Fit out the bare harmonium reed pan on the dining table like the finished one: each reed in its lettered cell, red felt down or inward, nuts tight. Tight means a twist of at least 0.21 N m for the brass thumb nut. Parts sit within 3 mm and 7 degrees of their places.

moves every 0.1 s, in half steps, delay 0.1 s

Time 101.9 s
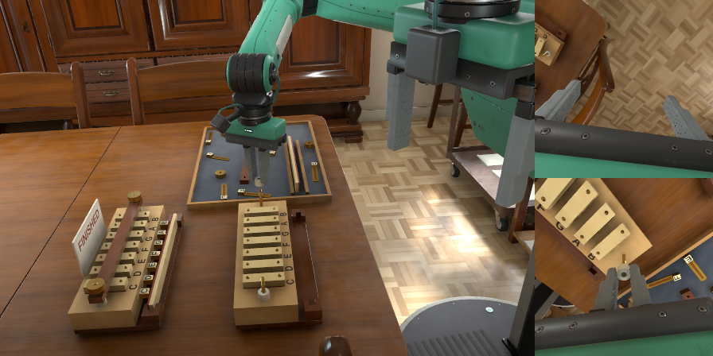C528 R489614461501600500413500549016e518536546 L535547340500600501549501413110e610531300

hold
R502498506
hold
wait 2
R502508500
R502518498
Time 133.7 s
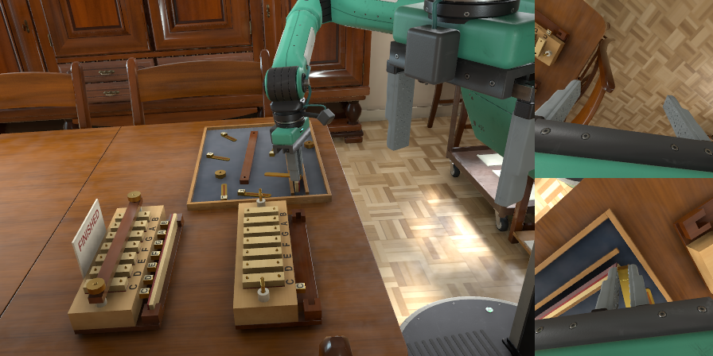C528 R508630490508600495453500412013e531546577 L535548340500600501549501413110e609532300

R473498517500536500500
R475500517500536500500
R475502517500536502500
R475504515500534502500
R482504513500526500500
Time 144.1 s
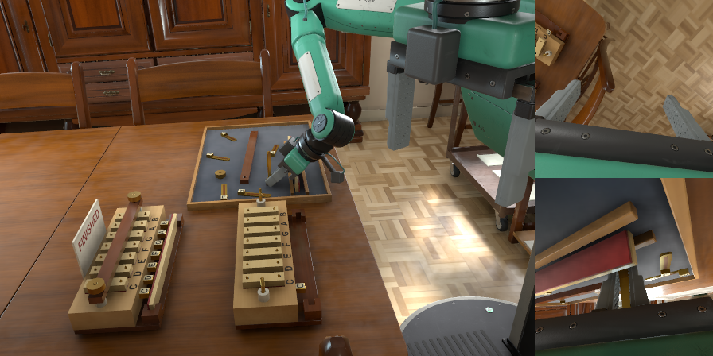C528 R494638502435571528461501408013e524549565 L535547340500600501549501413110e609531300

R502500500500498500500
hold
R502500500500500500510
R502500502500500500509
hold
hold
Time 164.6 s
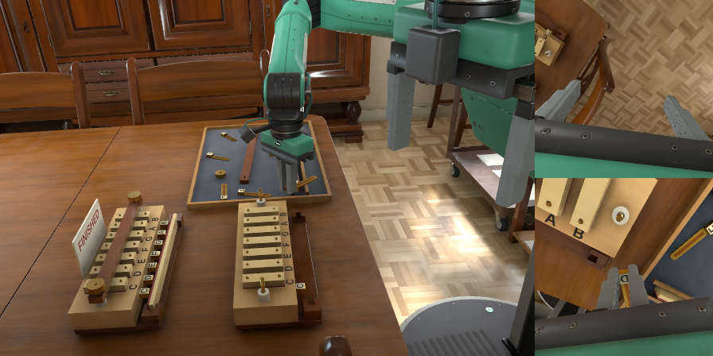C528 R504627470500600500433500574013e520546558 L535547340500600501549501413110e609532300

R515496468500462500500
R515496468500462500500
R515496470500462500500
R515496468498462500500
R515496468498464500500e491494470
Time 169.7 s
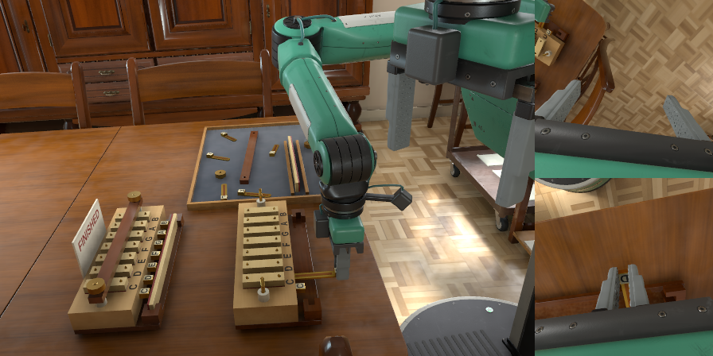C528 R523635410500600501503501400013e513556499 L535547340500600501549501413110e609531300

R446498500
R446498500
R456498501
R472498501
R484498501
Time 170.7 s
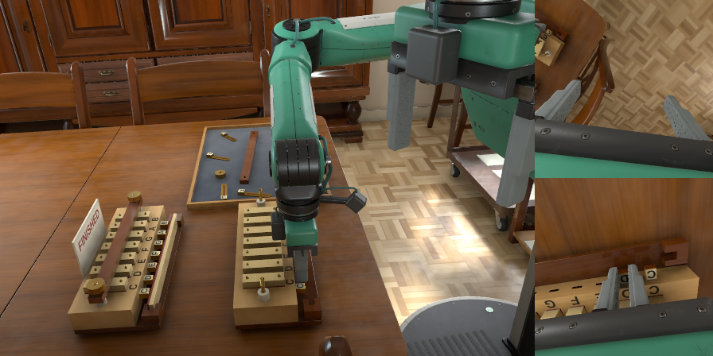C528 R506634410500600501503501400013e513557500 L535547340500600501549501413110e609531300

hold
hold
R502496502
R502486502
R502472502
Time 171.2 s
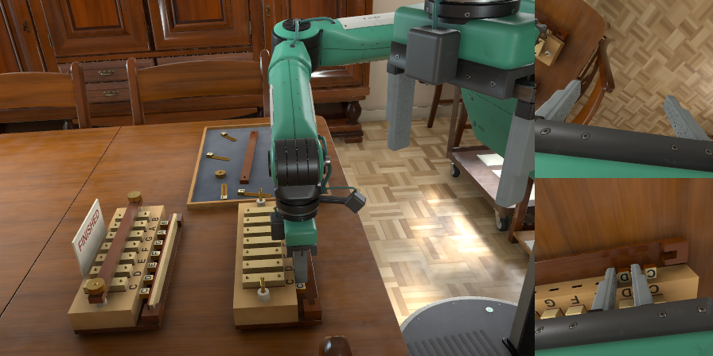C528 R506633410500600501503501400020e513557500 L535548340500600501549501413110e609531300

R500456506500502500500
R496446514500506500500
R487448534500516500500
R476456553500528500500
R470470563500534500500e496478556
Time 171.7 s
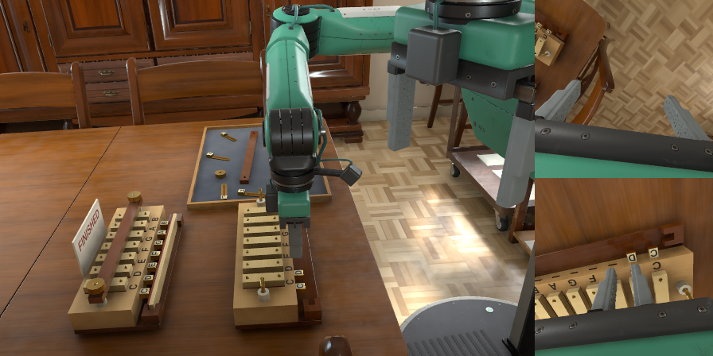C528 R503621416500600501490501400020e512550507 L535547340500600501549501413110e609531300

R468482565500538500500e498480556
R468490565500538500500
R468494567500536500500
R468494567500536500500
R468494567500538500500
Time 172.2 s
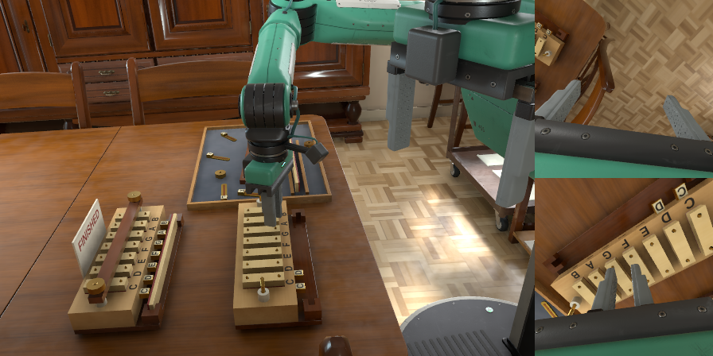C528 R494619434501600501457501410020e512546524 L535548340500600501549501413110e609531300

R468494567500538500500
R470496567500536502500
R470496567500536502500
R468494567500538500500
R468494567500538500500
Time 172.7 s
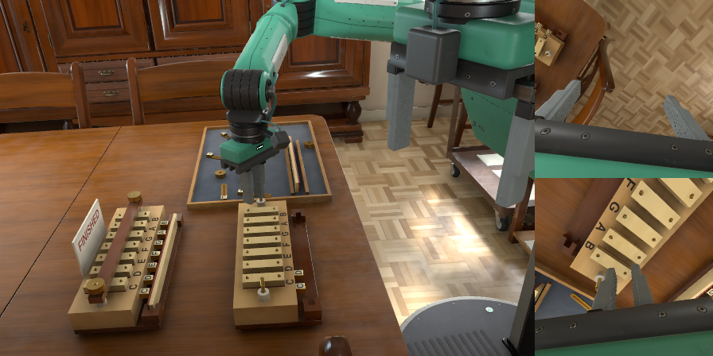C528 R485618452500600500428500431020e514546539 L535547340500600501549501413110e609531300

R468496567500536500500
R468496567500536500500e513494542
R468494567500538500500
R468494567500538500500
R468498567500536500500
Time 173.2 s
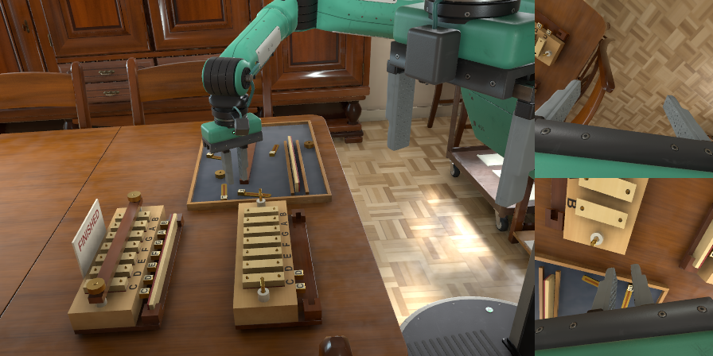C528 R476617468500600500410500457020e517545549 L535547340500600501549501413110e609531299

R468506567500536500500
R470518565500536500500
R474538555500532500500
R481550543502524500500
R489548526502514500500
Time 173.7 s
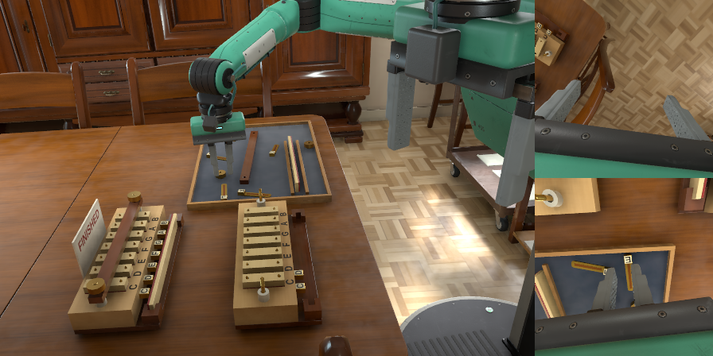C528 R468623484501600500401501488020e520547559 L535547340500600501549501413110e609531299

R496534510
R502520504
R502510502
hold
hold
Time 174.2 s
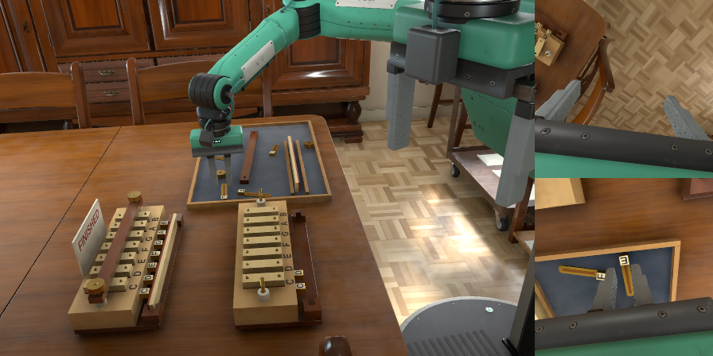C528 R467630487501600501400501492020e520552559 L535547340500600501549501413110e609531299

hold
R502510500
R502522498
R502530498e494510488
R500534498
R500528498
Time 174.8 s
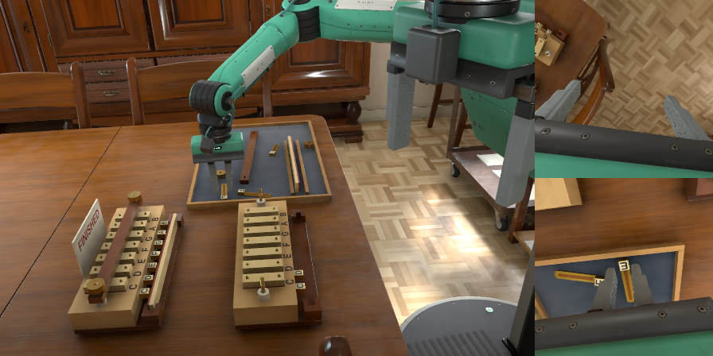C528 R467635486501600501400501492020e520553558 L535547340500600501549501413110e609531299

R504522502
R502514502
R502508502
hold
hold
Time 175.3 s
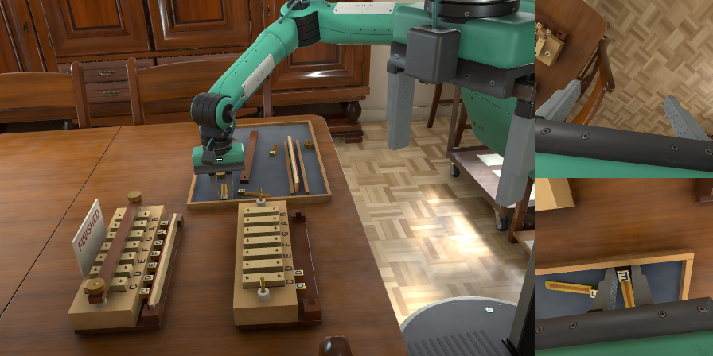C528 R467640486501600501400501492020e519556557 L535547340500600501549501413110e609531300

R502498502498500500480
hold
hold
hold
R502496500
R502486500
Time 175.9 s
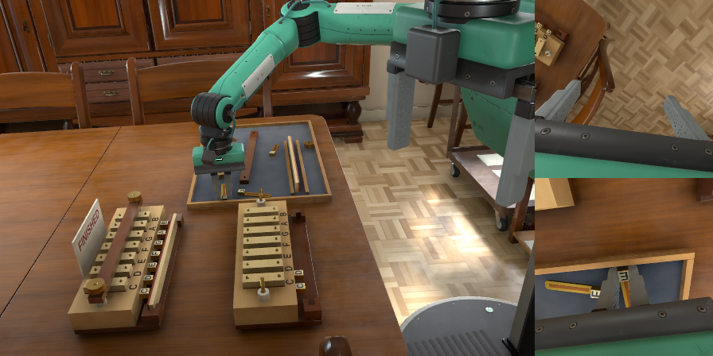C528 R467640486501600500400501492013e519556557 L535547340500600501549501413110e609531299

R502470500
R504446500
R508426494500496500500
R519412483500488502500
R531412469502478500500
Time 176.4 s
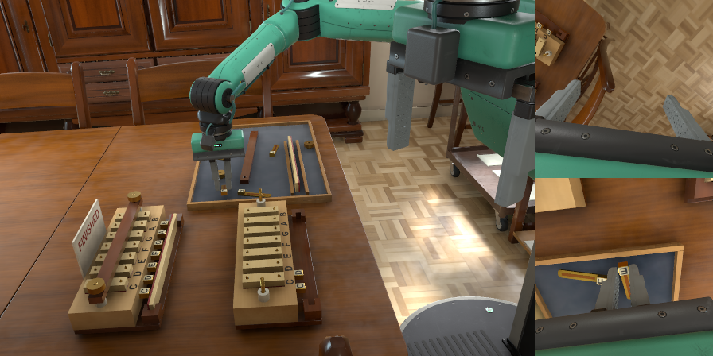C528 R468630485501600500400501491014e520551559 L535547340500600501549501413110e609531299

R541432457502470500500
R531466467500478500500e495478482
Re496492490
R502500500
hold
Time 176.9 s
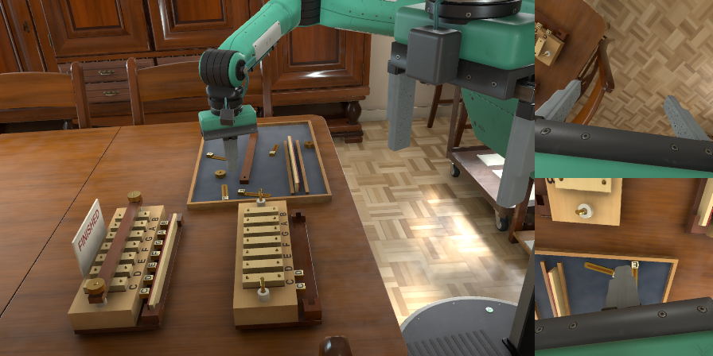C528 R475616477500600501404500473000e520544557 L535547340500600501549501413110e609531299

hold
R502500502500500500523
R498506506500502500500
R494514514500506500500
R485530524500510500500
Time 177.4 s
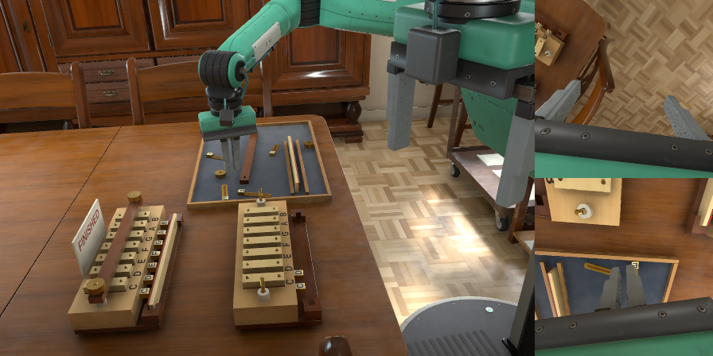C528 R474617478500600501403500474019e520544557 L535547340500600501549501413110e609531299

R479542531500514500500
R479544533500516500500
R483538529500514500500
R487528522500510500500
R494518514
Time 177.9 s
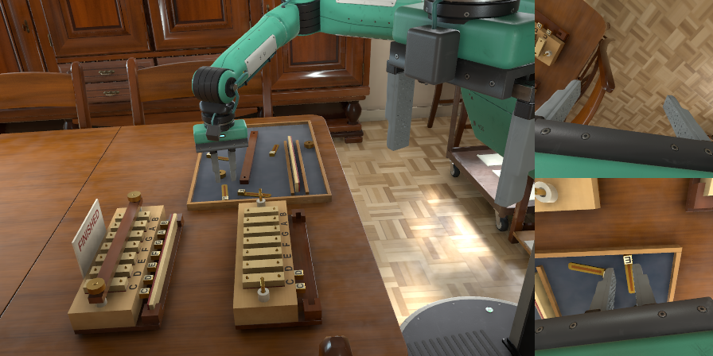C528 R469627485501600501401501486023e520550559 L535547340500600501549501413110e609531299

R496510508500502502500
R498506506500502502500
hold
hold
hold
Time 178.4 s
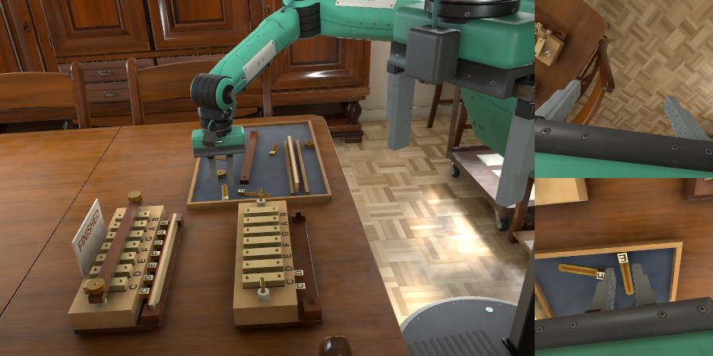C528 R468630487500600501401500489023e521551560 L535547340500600501549501413110e610531299

R502508500
R502520500
R504532500502500500500
R502534502
R502530502
R502520502
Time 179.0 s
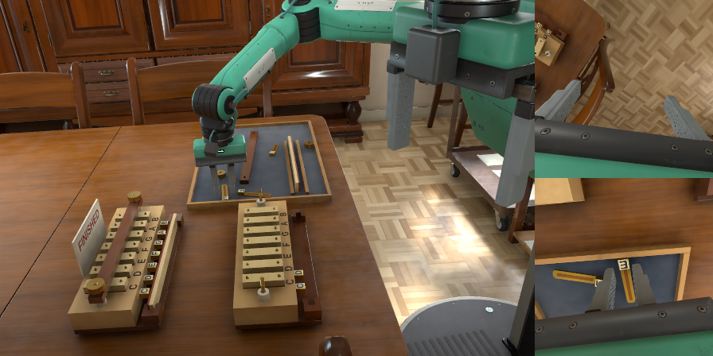C528 R468636487500600502401501489023e520554558 L535547340500600501549501413110e609531299

R502514500
R502508500
hold
hold
R502498502500500500477
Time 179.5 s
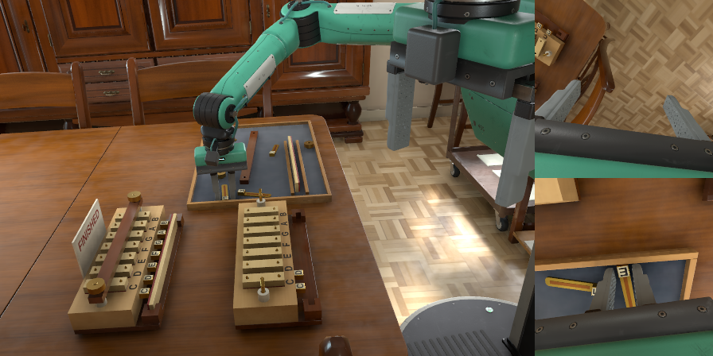C528 R468640487500600502401500489023e520556558 L535547340500600501549501413110e609531299

hold
hold
hold
R500496500
R500486500
R502470502
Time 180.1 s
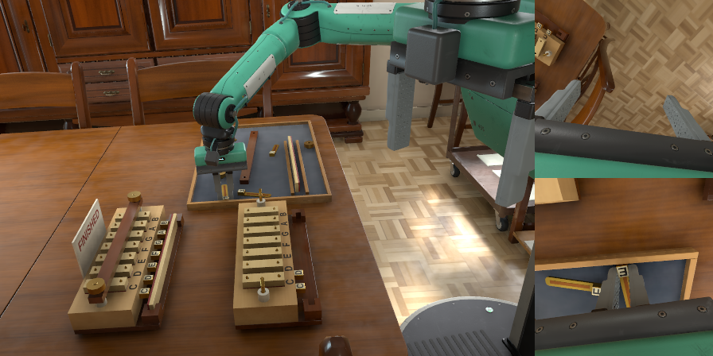C528 R468640487500600502401501489013e520556558 L535547340500600501549501413110e609531299

R506448500e502470502
R508428496500496500500
R517414483500488500500
R527412471500480500500
R539432457500472500500
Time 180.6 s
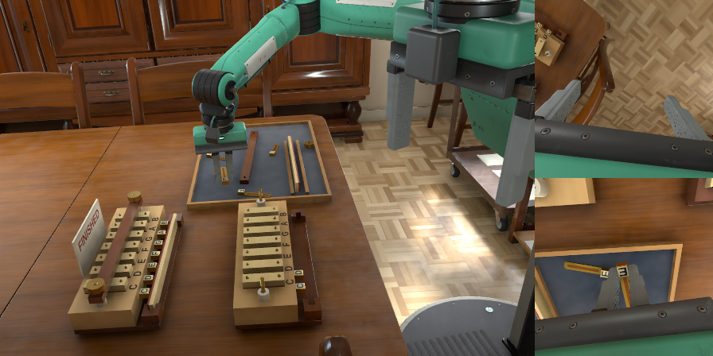C528 R470625485500600502401500485013e521548559 L535547340500600501549501413110e609532300

R548458448500466500500
R548480444500464500500
R548494442498464498500
R550500444498464498500
R550502444498464500500e487496464
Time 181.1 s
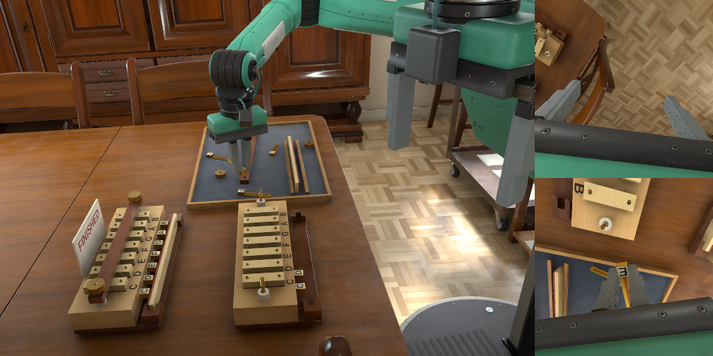C528 R481615471500600501410500456013e519544554 L535547340500600501549501413110e609532300

R550502444500462500500
R550500444500462500500
R550500444498464500500
R550500444498464498500
R550502444500464498500
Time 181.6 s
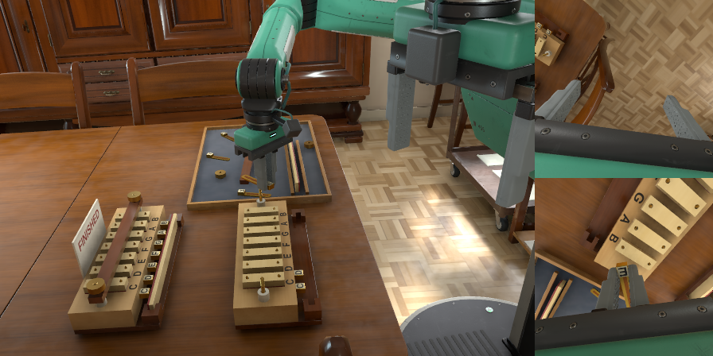C528 R495616453500600500434500425013e515543541 L535548340500600501549501413110e609531300

R550502444500464500500
R550500444498464500500
R550500444498464500500
R550500444498464500500
R550502446500464500500e494502440
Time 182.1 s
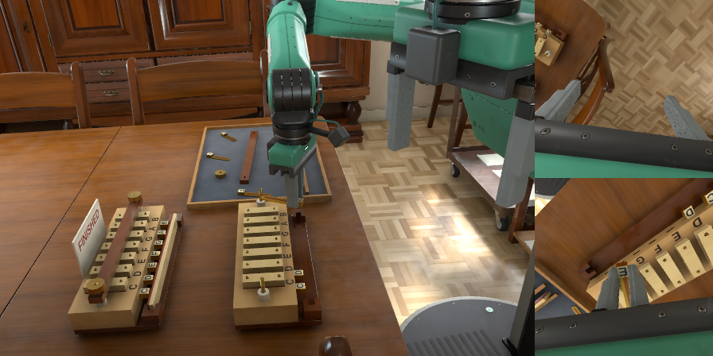C528 R507616439500600500460500408013e513544530 L535547340500600501549501413110e609531300

R550504446500464500500e496502438
R550508446500464498500e498506438
R546516449498468498500
R539524457498472500500
R527526473500480500500
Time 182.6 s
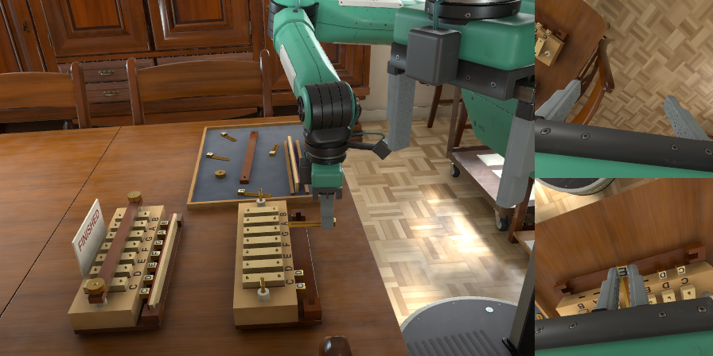C528 R521620422501600500495500400013e512547512 L535548340500600501549501413110e609531300

R514522486500490500500
R506516496
R502510500
hold
hold
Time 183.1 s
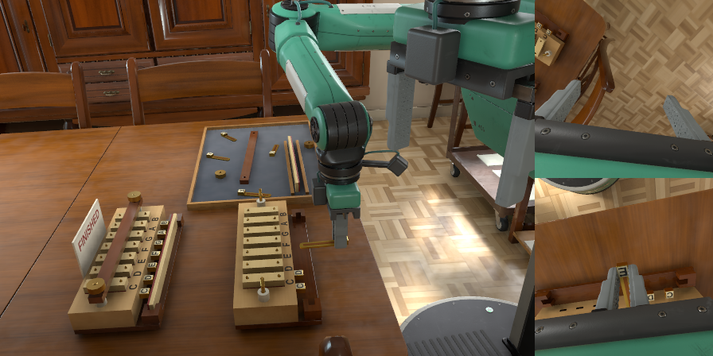C528 R524625419501600500502500400013e512549509 L535547340500600501549501413110e609531300

hold
R502510502500500502500
R502524502
R502532502500500504500
R500534502500502504500
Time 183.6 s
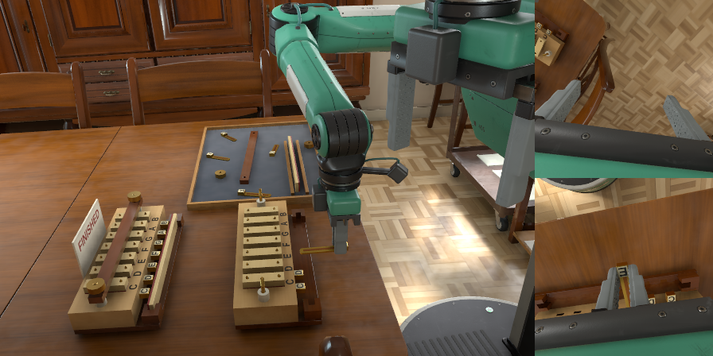C528 R524629419500600501502501400013e512552508 L535547340500600501549501413110e609531300

R496528502
R490520502
R482510501
R476502501
R468498503
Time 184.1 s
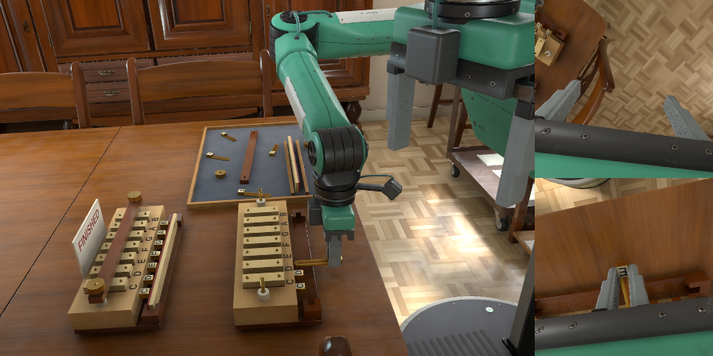C528 R520634419499600501501501400013e512555508 L535547340500600501549501413110e609531300

R460498503
R454498501
R454498501
R464498501
R476498501
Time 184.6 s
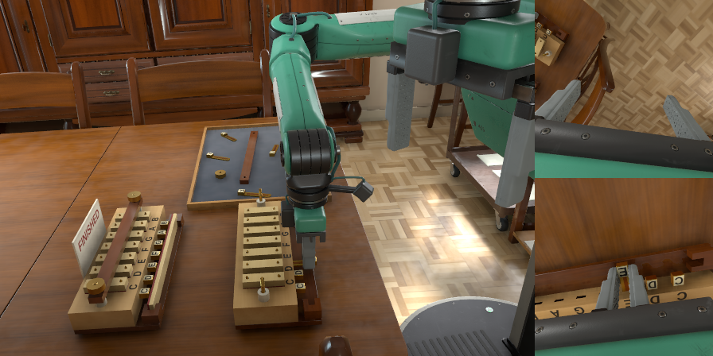C528 R509635419499600501501501400013e511555508 L535548340500600501549501413110e609531300

R486498502
R492498502
hold
R502498502500500500510
R502498502500500500507
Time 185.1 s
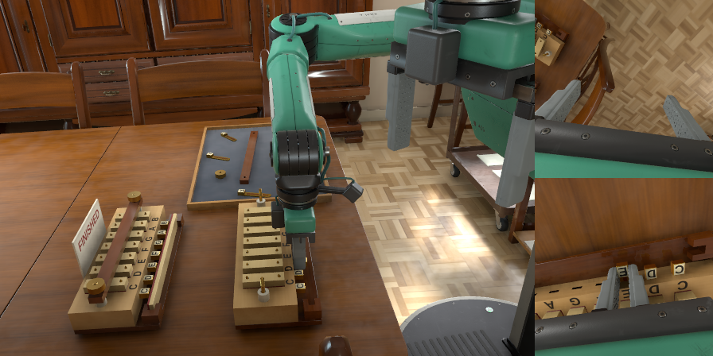C528 R506635419499600501501501400019e511556508 L535547340500600501549501413110e609531300

hold
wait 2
R508498502
R516498503
R514498502
R510498500
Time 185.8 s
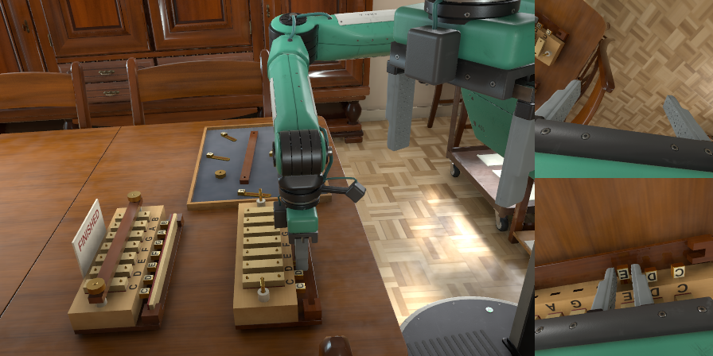C528 R508635419499600501501501400020e511556508 L535547340500600501549501413110e609531300

hold
R504498502
R502498504500500500480
hold
hold
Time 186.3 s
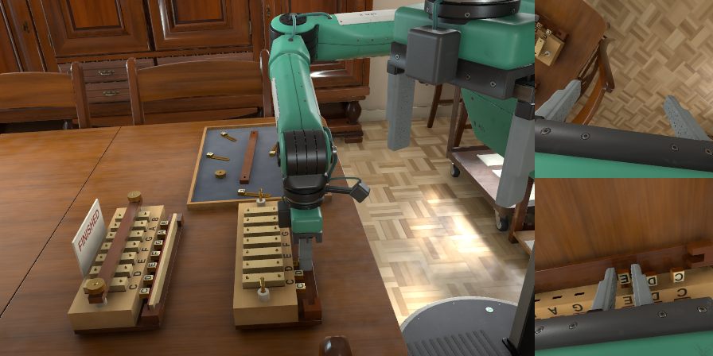C528 R509635419499600501501501400020e511556508 L535547340500600501549501413110e609531300

hold
hold
R496498500
R492498502
R490498502
R490498502
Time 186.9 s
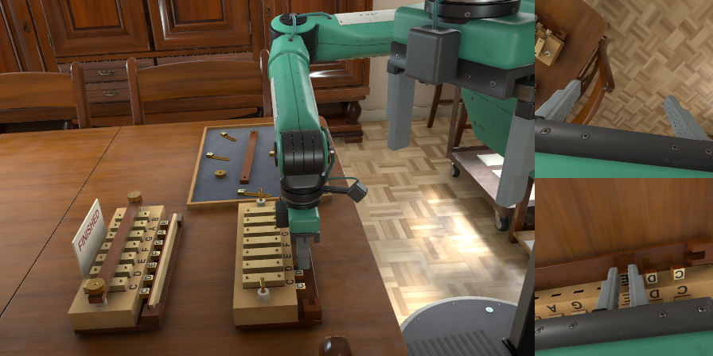C528 R507635419499600501501501400013e511556508 L535547340500600501549501413110e609531300

R492498502
R496498502
hold
hold
R498498502500500502510
R498498502500500502507
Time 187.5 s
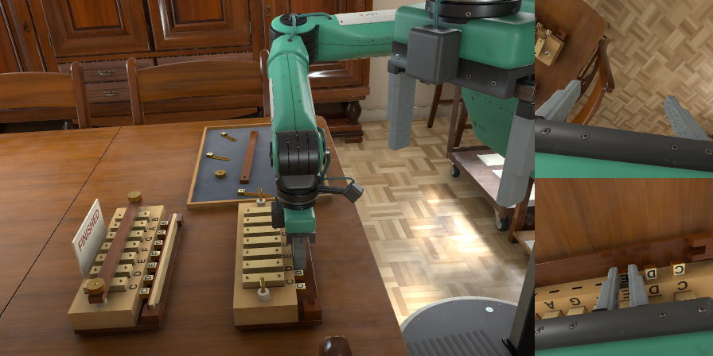C528 R506635418499600501501501400013e511556508 L535547340500600501549501413110e609531300

hold
hold
R502496502
R502484502
R502470502
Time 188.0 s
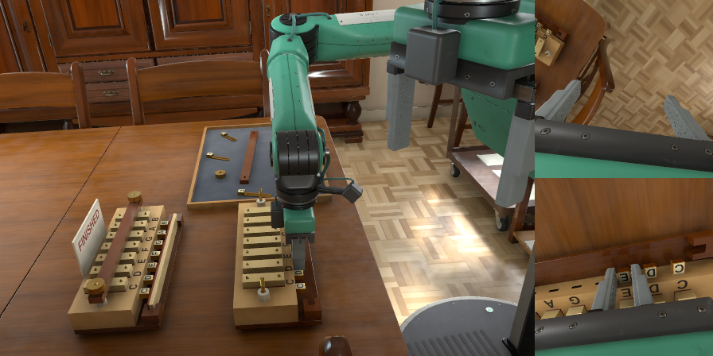C528 R506634419498600501501501400020e511555508 L535547340500600501549501413110e609531300

R502454502500502500500
R500442506500504500500
R497438516500516500500
R493440524500528500500e501464522
R491456528500534500500e501472522
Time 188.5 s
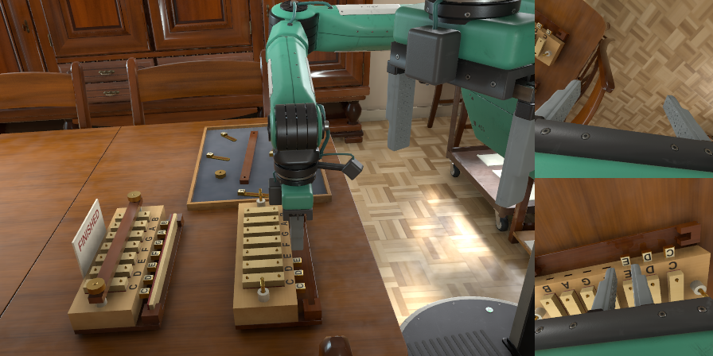C528 R505622420498600501495501400020e512549511 L535547340500600501549501413110e609531300

R491474530498536500500e501482526
R491488532498538498500
R489494532500538498500
R489496530500538500500
R491498530500536500500
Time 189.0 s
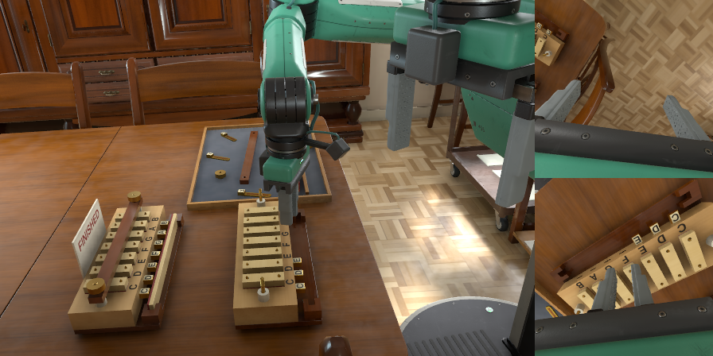C528 R502616428499600501459501409020e512544520 L535547340500600501549501413110e609531300

R491498530500536500500
R489498530500538500500
R489498530500538500500
R491498530500536500500
R491498530500536500500
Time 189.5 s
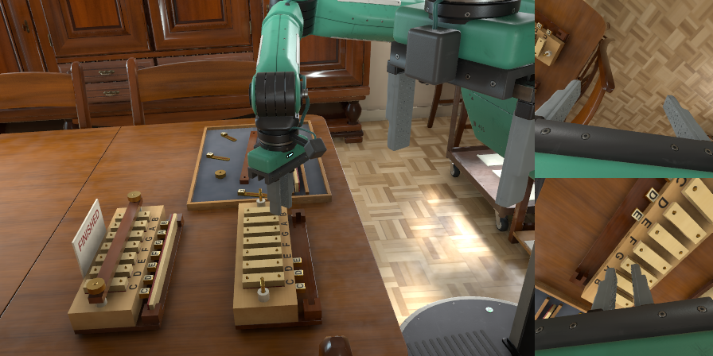C528 R499616436500600501429501429020e512543526 L535547340500600501549501413110e609531300

R491498532498538500500
R491498532498538500500
R489500530500536500500
R489500530500536500500
R491498530500538500500e503494518
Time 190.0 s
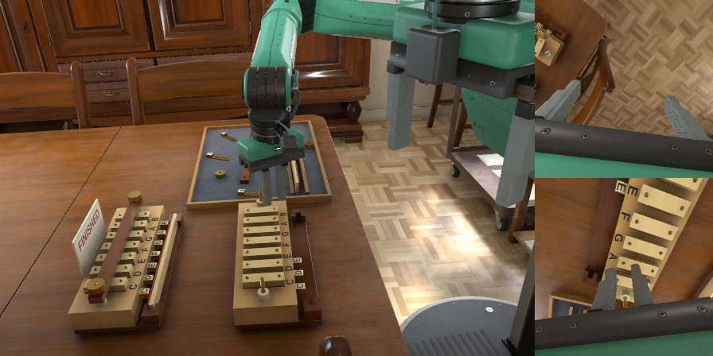C528 R496616443500600500411500455020e513543532 L535547340500600501549501413110e609531300

R491498530500538500500e505490522
R491498530500536500500
R489498532500536500500
R489498532500538500500
R491498530500538500500
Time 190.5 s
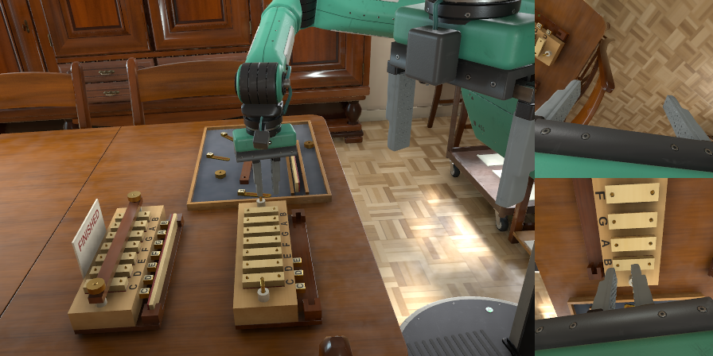C528 R493616451500600501400500492020e515541540 L535548340500600501549501413110e609531299

R491498530500536500500
R491498530500536500500
R489498530500538500500
R489498530500538502500
R491500532500536502500
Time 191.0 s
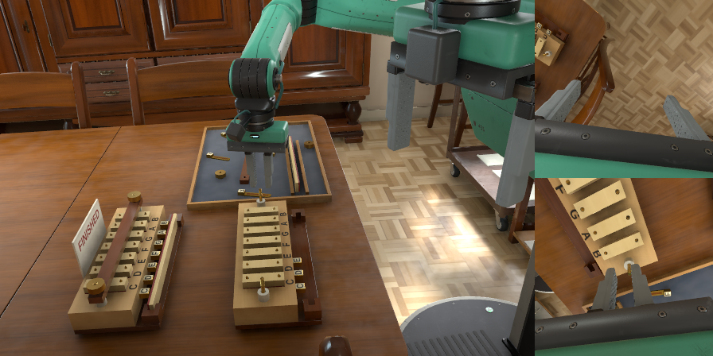C528 R489615459500600501404500528020e517541546 L535547340500600501549501413110e609531299

R491500532500536500500
R489498530498538500500
R489498530500538500500e507494518
R491498530500538500500e507492516
R491498530500536500500
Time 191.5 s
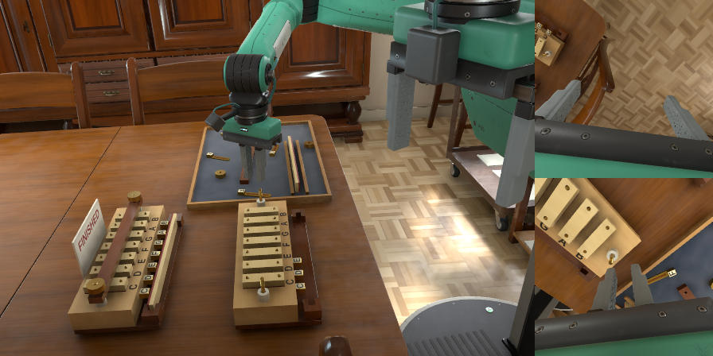C528 R487616466500600500418500557020e518540551 L535547340500600501549501413110e609531299

R491498532500536500500
R489498532500538500500
R489498530500538500500
R491500530500536500500
R491500530500536500500
